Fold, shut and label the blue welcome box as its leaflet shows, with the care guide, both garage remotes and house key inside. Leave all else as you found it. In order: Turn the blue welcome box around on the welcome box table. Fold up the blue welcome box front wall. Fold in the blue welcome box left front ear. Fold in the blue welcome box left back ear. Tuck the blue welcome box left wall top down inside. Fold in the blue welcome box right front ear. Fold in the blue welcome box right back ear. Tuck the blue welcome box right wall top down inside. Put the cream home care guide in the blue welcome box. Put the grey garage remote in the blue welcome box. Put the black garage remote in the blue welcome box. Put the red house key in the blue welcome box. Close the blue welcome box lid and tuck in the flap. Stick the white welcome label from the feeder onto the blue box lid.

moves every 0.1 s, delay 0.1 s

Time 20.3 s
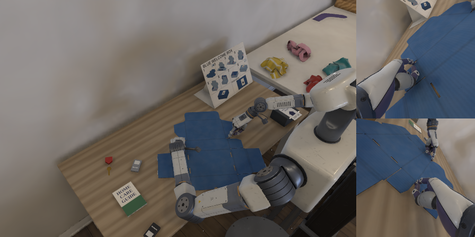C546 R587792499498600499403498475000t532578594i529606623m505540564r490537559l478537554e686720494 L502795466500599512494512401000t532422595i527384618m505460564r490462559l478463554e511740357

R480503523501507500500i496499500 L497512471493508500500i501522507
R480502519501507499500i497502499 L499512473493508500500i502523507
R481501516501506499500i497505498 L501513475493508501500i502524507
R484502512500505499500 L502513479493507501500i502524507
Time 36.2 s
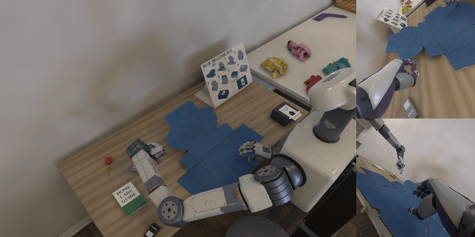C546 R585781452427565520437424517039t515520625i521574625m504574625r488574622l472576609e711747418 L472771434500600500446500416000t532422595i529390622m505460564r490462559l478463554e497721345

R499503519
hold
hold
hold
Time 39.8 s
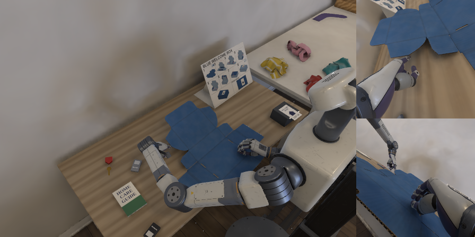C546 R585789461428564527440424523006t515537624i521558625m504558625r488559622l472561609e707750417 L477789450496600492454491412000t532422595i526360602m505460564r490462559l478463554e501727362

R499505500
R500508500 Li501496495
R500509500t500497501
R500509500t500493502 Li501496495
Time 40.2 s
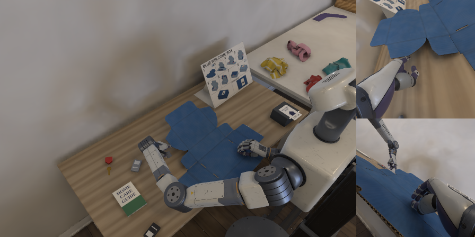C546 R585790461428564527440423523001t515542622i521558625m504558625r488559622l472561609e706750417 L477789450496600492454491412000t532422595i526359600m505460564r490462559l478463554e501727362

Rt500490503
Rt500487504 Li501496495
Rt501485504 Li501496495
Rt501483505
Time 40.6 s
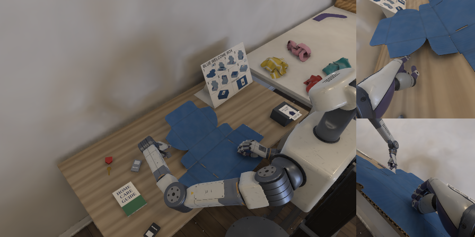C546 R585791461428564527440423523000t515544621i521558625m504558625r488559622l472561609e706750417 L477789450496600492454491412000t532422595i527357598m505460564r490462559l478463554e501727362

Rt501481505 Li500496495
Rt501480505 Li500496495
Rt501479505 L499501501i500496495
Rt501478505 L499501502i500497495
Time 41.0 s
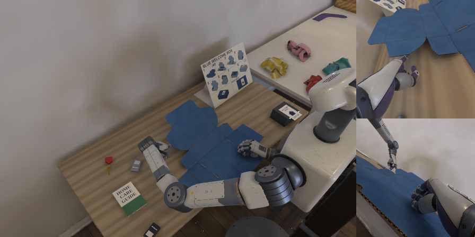C546 R585790461428564527441423523001t515542622i521558625m504558625r488559622l472561609e706750417 L477789450496600492454491412000t532422595i527353593m505460564r490462559l478463554e501727362

Rt501476505 Li500497495
Rt501475504 Li500499499
Rt501474504 Li500500499
Rt501473504
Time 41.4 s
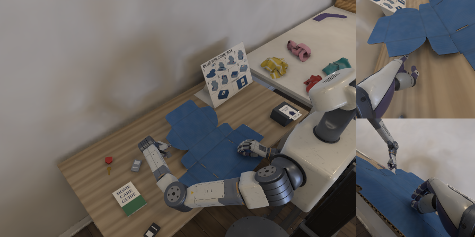C546 R585790461428563527441423523003t515541623i521558625m504558625r488559622l472561609e706750417 L477789450496600492454491412001t532422595i527353592m505460564r490462559l478463554e501727362

Rt501473504 Li501502502
Rt502472504 L500500501501500499500i500507508
Rt501471504 L501501500506502496500i501507509
Rt501470504 L502500498512503493500i500506507
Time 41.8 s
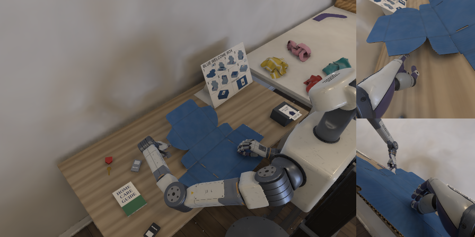C546 R585790462428563527441423523003t515540623i521558625m504558625r488559622l472561609e706750417 L478789450498600496453496412000t532422595i527359599m505460564r490462559l478463554e501728362

Rt501469503 L503496497515505491500i500500501
Rt501468503 L504489496515507492500i499497497
R500510500t501468503 L507479495511511494500i499494493
Rt501468503 L509471492506514496500i499496495
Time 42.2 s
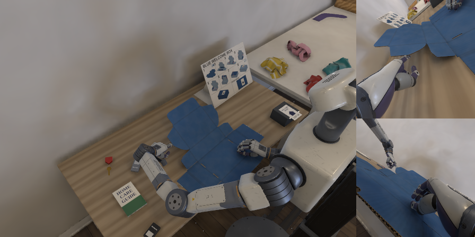C546 R585789462427563527441422523005t515538623i521558625m504558625r488559622l472561609e706750417 L480785449510598515444518419000t532422595i526358598m505460564r490462559l478463554e502730357

Rt501468503 L514464487500515499500i500497495
Rt501467503 L519461481496513503500i501497495
L525462476492509507500i502498496
Rt501467503 L528466473489505509500i503499499
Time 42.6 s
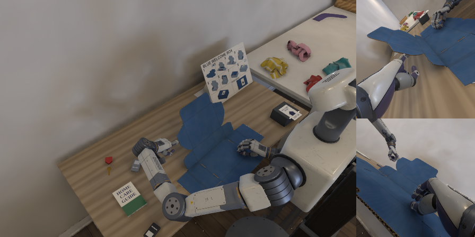C546 R585789462427563527441422523006t515537623i521558625m504558625r488559622l472561609e706750417 L486771442509599511431515429000t532422595i526355594m505460564r490462559l478463554e500727352

L529472474487502511500i503502503e490479474
L528479479487500512500i503504505
Rt501467503 L530485485486500513500i502504505
L532490491486500513500i501504505
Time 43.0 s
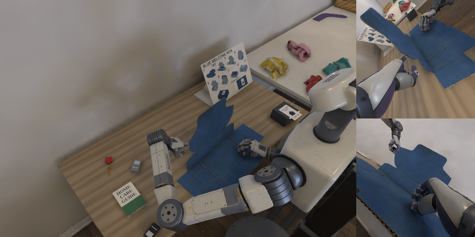C546 R585789462427563527441422522006t515537624i521558625m504558625r488559622l472561609e706751417 L499759431490599491430486430000t532422595i528358598m505460564r490462559l478463554e495718341

L534495497486499513500i500504505
L535499501486499513500i500501501
L536502507487498512500i500496496
L537504511488497510500i502491490
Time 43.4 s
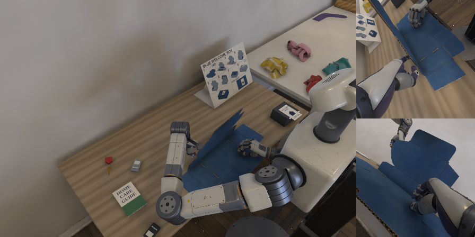C546 R585789462427563527441422522007t515537624i521558625m504558625r488559622l472561609e706751417 L513758429472592472436461434000t532422595i525360601m505460564r490462559l478463554e495718351

L537505513489496509500i503492490
L536506511490496508500i504497495
L533509507492497507500i505497495
L530511503494497505500i506497495
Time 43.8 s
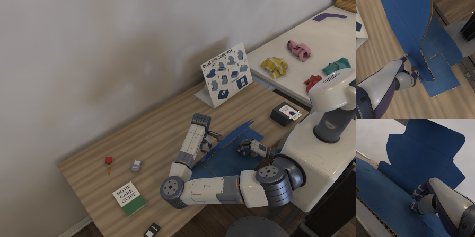C546 R585789462427563527441422523007t516537624i521558625m504558625r488559622l472561609e706751417 L527760433464583458446444437000t532422595i527355596m505460564r490462559l478463554e498721367

L525513498496496503500i505497495
L519513494497496502500i503497495
L510509495i501496495
L504504499i498496495
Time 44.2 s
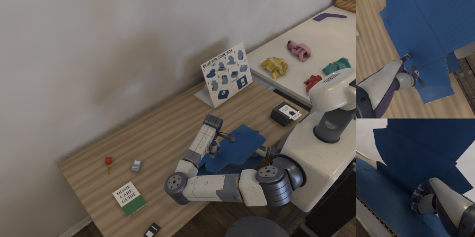C546 R585789462427563527441422523007t515537624i521558625m504558625r488559622l472561609e706751417 L535764431463580452452440436000t532422595i529354594m505460564r490462559l478463554e501724370

Li496496495
Rt500467502 Li495498496
Li497499498
Li499503504
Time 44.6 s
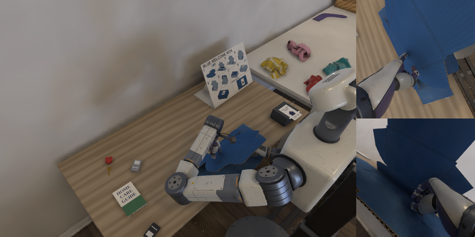C546 R585789462427563527441422523007t515537624i521558625m504558625r488559622l472561609e706751417 L536764431463580453451440436002t532422595i524350588m505460564r490462559l478463554e501725370

Li503509511
Rt500467503 L493497502500501500500i507509511
L481488504501503499500i509510511
L469483504503505497500i509507507
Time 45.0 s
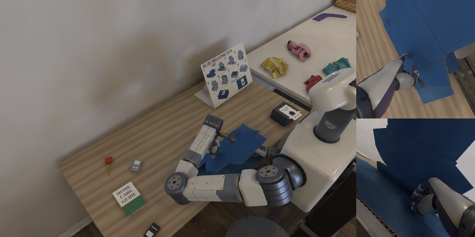C546 R585789462427563527441422523007t516537623i521558625m504558625r488559622l472561609e706751417 L534763431463580453450441437000t532422595i527357597m505460564r490462559l478463554e501724370

Rt500468502 L461483500504505496500i505504505
Rt500468502 L458487496506504495500i499501502
L456488493507504494500i492497497
Rt500468503 L454490494507503493500i491493492
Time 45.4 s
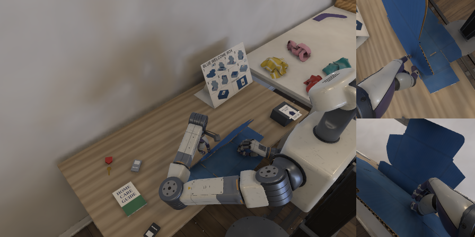C546 R585789462427563527441422523007t516537623i521558625m504558625r488559622l472561609e706751417 L516756431467587463442450436000t532422595i530361602m505460564r490462559l478463554e495717358

L455492497507503493500i491493492
Rt500469503 L455496503507502494500i494493491
L455499509506501494500i501499499
Rt500470503 L456505513505499495500i505501501
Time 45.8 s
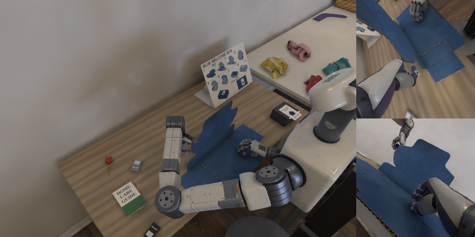C546 R585789462427563527441422523007t515537623i521558625m504558625r488559622l472561609e706751417 L497754431475593473436463433001t532422595i521353592m505460564r490462559l478463554e493714351

L458511515503498498500i506503504
Rt501471503 L460514508500497501500
L464509493497496503500i501502502
L477503478495495505500
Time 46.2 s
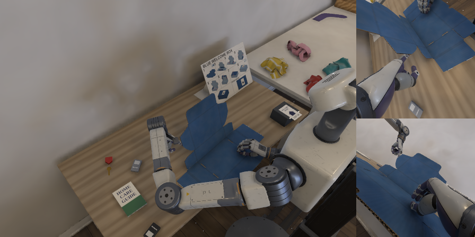C546 R585789462427563527441423523006t516537623i521558625m504558625r488559622l472561609e706751417 L481758434477593473438464430000t532422595i527356596m505460564r490462559l478463554e493714354

Rt500472504 L502498468493495507500
L526497466491495507500
Rt501473504 L541498470491495507500e499495476
L547503482492495506500e501500490
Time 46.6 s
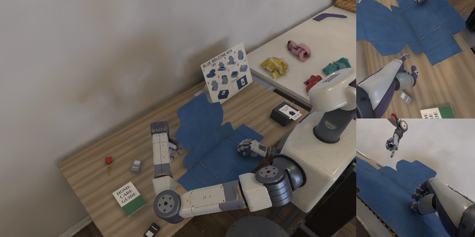C546 R585789462427563527441423523006t515538623i521558625m504558625r488559622l472561609e706751417 L488757420470587461448451430000t532422595i527357597m505460564r490462559l478463554e493712344

L550510498493495504500
L551515512493496503500
Rt501472503 L551518519494497503500
L551518522495497503500
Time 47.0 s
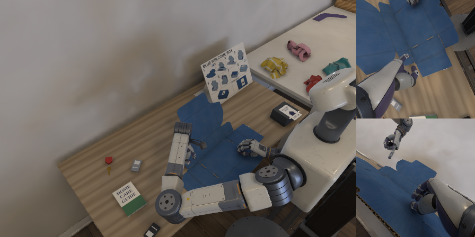C546 R585789462427563527441423523005t516538623i521558625m504558625r488559622l472561609e706750417 L509762421467581451455441433000t532422595i527357597m505460564r490462559l478463554e495718352

Rt501471503 L550519522495497503500
L548519521495497503500
L545520520495497503500
L536523516496498502500
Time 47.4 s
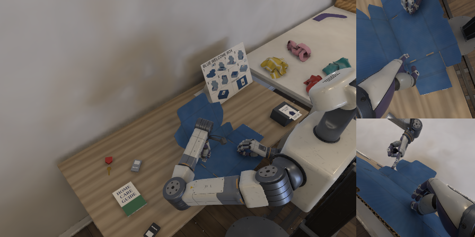C546 R585789462428563527441423523005t516538623i521558625m504558625r488559622l472561609e706750417 L529769429466576444461435435000t532422595i527357597m505460564r490462559l478463554e502726368

L521526509
L507525503
L501521501
Rt500471503 L499516501
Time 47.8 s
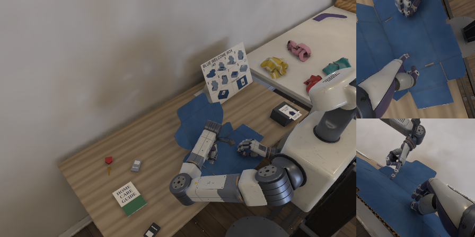C546 R585789462428563527441423523006t516538623i521558625m504558625r488559622l472561609e706750417 L535779431466574442462433436000t532422595i527357597m505460564r490462559l478463554e506730372

L499513501
L499512500
Li499498498
Rt501472503 Li498497498
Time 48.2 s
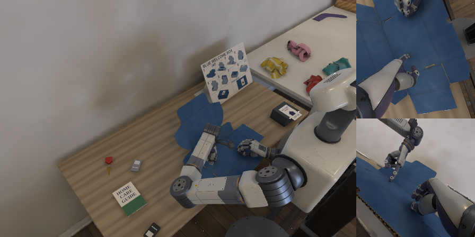C546 R585789461427563528441422522006t515537623i521558625m504558625r488559622l472561609e706750418 L535781432468578446460437434000t532422595i527359599m505460564r490462559l478463554e506731370

hold
Rt501473504 Li497495494
R501509499t501466503i500507500m500507500r500507500l501507500 Li497494492
R504495495499498498500t501455500i500515500m500513500r500512500l500513500 Li497496494
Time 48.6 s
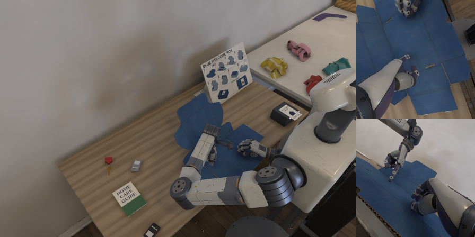C546 R585789461427563528441422522008t514537623i521560625m504560625r488560622l472562609e706750417 L535781432468578446459438433000t532422595i526359599m505460564r490462559l478463554e506731369

R507480488499495498500t501453499m500513500l501512500 Li497494492
R513479477499490499500t501457496m500509500r500510500l500509500 Li497492490
R517487466499485499500t500472495 Li497493492
R519493460499482499500t498487497 Li498494493
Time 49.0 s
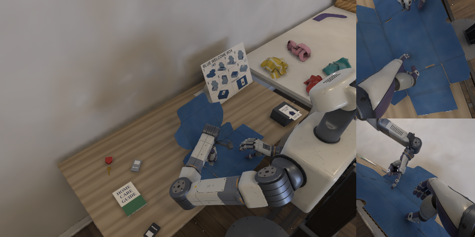C546 R589781451426564517437424515062t515496623i521573625m504573625r488573622l472575609e715743423 L535782431468578446459437434000t532422595i526356596m505460564r490462559l478463554e506731369

R519494459500482500500t502497499 Li499496495
R519497460500482501500t499507501 Li500498498
R517501462499483500500t502521503 Li500500501
R510512472499488500500t501524502 Li501502502
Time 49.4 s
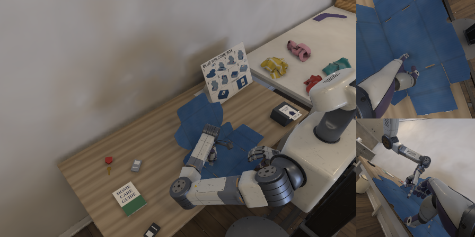C546 R597780434424565499435424499059t514499623i521573625m504573625r488575622l472576609e723733435 L535782432468578446459437434000t532422595i526355595m505460564r490462559l478463554e506731369

R504523482499494500500t501520501 Li501503504
R500530490500497500500 Li502501500
R498530494t499505500 Li501501501
R498520498 Li501496495
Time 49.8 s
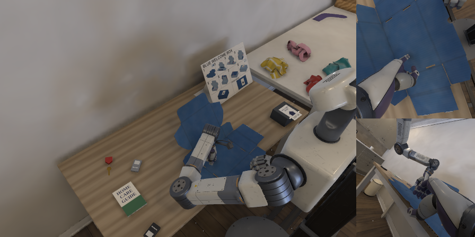C546 R598790428424564494436423495039t515519624i521573625m504573625r488575622l472576609e720737436 L535782432468578446460437433000t532422595i527357597m505460564r490462559l478463554e506731369

Li501496495
R499502501 Li500496495
R499501501 Li499496495
Li499496495
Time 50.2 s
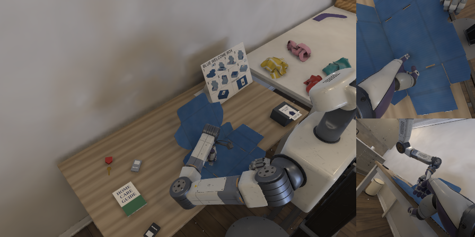C546 R598792427424564494436424495039t515520625i521573625m504573625r488575622l472576609e719738435 L535782432468578446460437433000t532422595i527354595m505460564r490462559l478463554e506731369

Li498496495
hold
R500501503 Li498497495
Li499497495
hold
Li500496495
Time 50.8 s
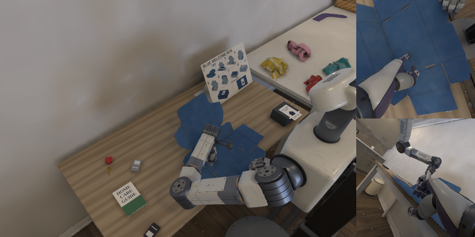C546 R598792428424565494436424495039t515520625i521573625m504573625r488575622l472576609e719738436 L535782432468577446460437434000t532422595i526354594m505460564r490462559l478463554e506731369

Li501497495
Li502497495
R497501505 Li502499498
R491500511 Li501504505
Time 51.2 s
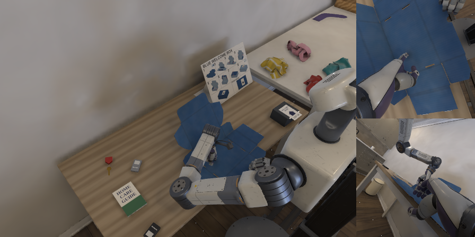C546 R598792428424565494436424495039t515520625i521573625m504573625r488575622l472576609e719738436 L535782432468577446460437434001t532422595i527352591m505460564r490462559l478463554e506731369

R485500515 Li500508510
R483499517 Li500509510
R485496514 Li499509510
R491489509 Li499509510
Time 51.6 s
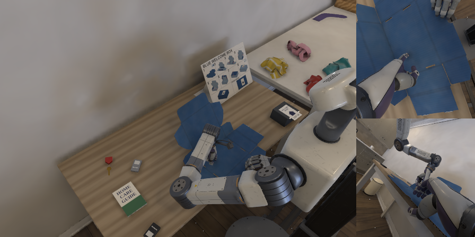C546 R592792434424565494436424495039t515520625i521573625m504573625r488575622l472576609e715741441 L535782433468578446460437433000t532422595i527355595m505460564r490462559l478463554e506731370

R494480506 Li498508508
R493471507 Li498507508
R490467510
R486468514t498505499 Li500506507
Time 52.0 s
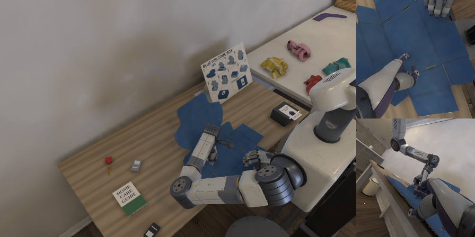C546 R590783436424565494435424495043t516516625i521573625m504573625r488575622l472576609e716739444 L536782433468578446460438433000t532422595i526356595m505460564r490462559l478463554e506731370

R481473519t498506499 Li501507508
R477480522500501500500t498508499
R474487525500503501500t497510499 Li503509510
R473495526500505501500t497511499 Li505509510
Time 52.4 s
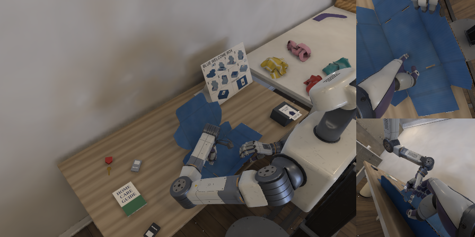C546 R582774444424565494435424496044t516515625i521573625m504573625r488575622l472576609e712740451 L535782433468578446460438433000t532422595i525355595m505460564r490462559l478463554e506731370

R473503526500506500500t497511499 Li506508509
R475511523501506500500 Li507506507
R480515520501506501500t496509499 Li508502502
R486516514500506501500 Li507497496
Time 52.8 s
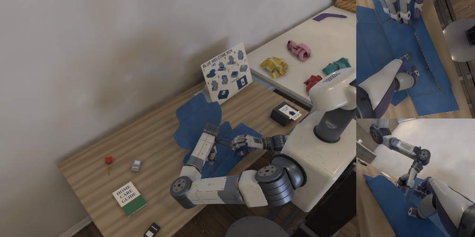C546 R573775453424565500435424501035t517523624i521573625m504573625r488575622l472576609e704747451 L535782433468578446461437432000t532422595i528356596m505460564r490462559l478463554e506731370

R492513509500505500500t495502499 Li506497495
Rt495498500 Li504497495
Rt494494501 Li502497495
Rt494491502 Li501497495
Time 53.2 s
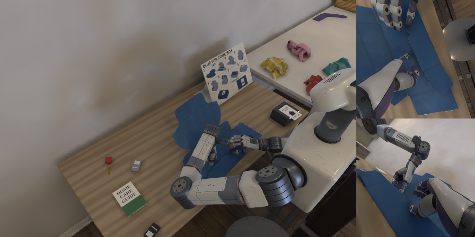C546 R571778456424565504436424505027t517531622i521573625m504573625r488575622l472576609e702749448 L535782432468577445462437433001t532422595i529352592m505460564r490462559l478463554e506731370

Rt494488502 Li499497495
Rt494486502 Li499497495
Rt494484502 Li499497495
R499501503500501497500t494483502 Li500497495
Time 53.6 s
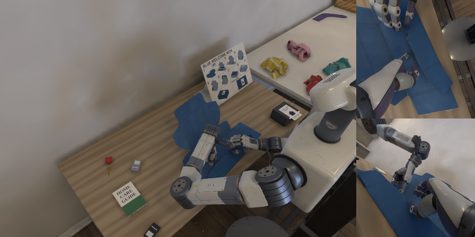C546 R570778456424564504436423504029t515529622i521573625m504573625r488575622l472576609e702749448 L535782432468577445461436433001t532422595i526351590m505460564r490462559l478463554e506731370

R502494501500502492500t494481502 Li502498496
R504494499499505488500t495481502 Li503499498
R505497497498509487500t496486501 Li504500499
R504500496498512487500 Li505499499
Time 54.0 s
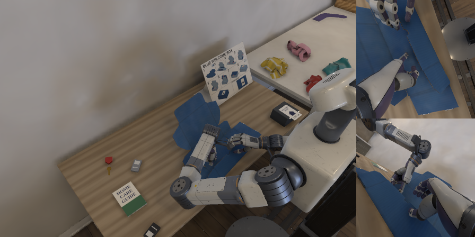C546 R572776455432573507427432509045t512514625i521573625m504573625r488575622l472576609e703750444 L535782432468577445461436434001t532422595i527351590m505460564r490462559l478463554e506731370

R504501495498513487500t500497500
R503502497497513487500t501501500e489514465
R503503499496513487500t502505500 Li503503504
R502505499496513487500t502507500 Li502507509
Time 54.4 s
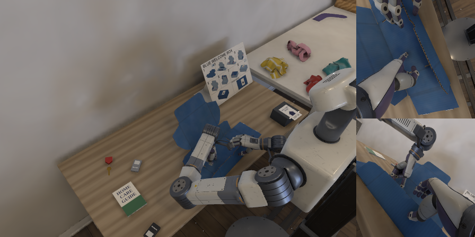C546 R574776453449585515419447526049t512509625i521573625m504573625r488575622l472576609e699755429 L535782432468577445461436433002t532422595i528350589m505460564r490462559l478463554e506732370

R502505499495513488500t502508500 Li501509511
R502505499495513488500t502507500 Li500509511
R501505500494513488500t502507500 Li500509511
R501506500494513489500t502506499e473508478 Li499509511
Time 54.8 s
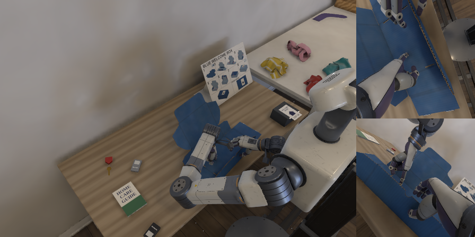C546 R577778453468593516418465545042t514517625i521573625m504573625r488575622l472576609e689760415 L535782433468578446461437433000t532422595i528353592m505460564r490462559l478463554e506732370

R501506500493513489500e475508489 Li499509511
R501507501493513489500t502504499e476508499 Li499509511
R500507502493513490500e476508504 Li499508509
R500505502495510493500t501502500e482506504 Li500504505
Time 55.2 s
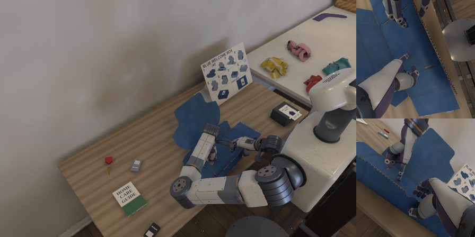C546 R578781453486598511424482563037t516521624i521573625m504573625r488575622l472576609e679763413 L535782433468578446460437433000t532422595i526355595m505460564r490462559l478463554e506732370

Re492503502 Li502499498
Li503496495
Rt500501500 Li503497495
Li503497495
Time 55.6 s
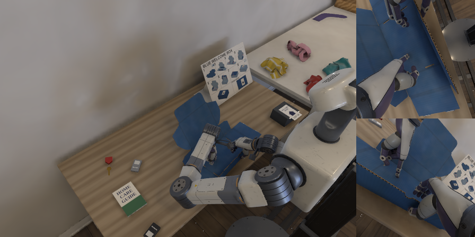C546 R578782453491599508428488568037t516521624i521573625m504573625r488575622l472576609e677764414 L535782432468578446460437433001t532422595i527353592m505460564r490462559l478463554e506732370

Rt499500500 Li503497495
Ri500498500m500499500r500497500l500498500 Li503497495
R500501500i500496500m500496500r500495500l500495500e501500503 Li503497495
R502502499499500499500t500500501i500496500r500495500e504499507
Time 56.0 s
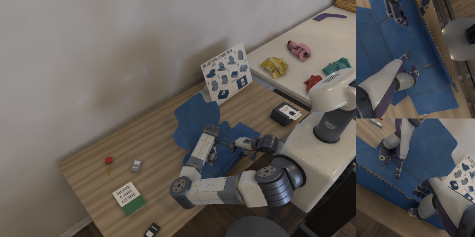C546 R578782452491599508427488568037t515520624i521572625m504572625r488572622l472574609e677764414 L535782432468577445461436434002t532422595i528351589m505460564r490462559l478463554e506732370

R503503499t501500500i500496500m500496500r500495500l500495500e505499510 Li502498497
R502503499i500496500m500496500r500495500l500495500e506499511 Li501500499
R502503498i500496500m500496500r500494500l500495500e505500511 Li500501502
R503503498t500501500i500496500m500496500r500494500l500495500e505499510 Li500505507
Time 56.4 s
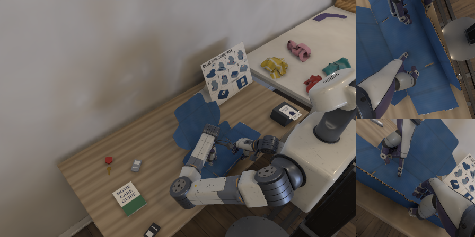C546 R580783451492599508427489568032t515520624i521567625m504567625r488566622l472567609e680764418 L535782432468577445461436434002t532422595i528350589m505460564r490462559l478463554e506732370

R503502498499500499500i500496500m500496500r500494500l500494500e504499506 Li499509511
R503502498i500496500m500496500r500494500l500494500e503499502 Li499509511
R501502499i500495500m500496500r500494500l500494500e502499500 Li500509511
Ri501495500m500496500r500494500l500494500 Li500509511
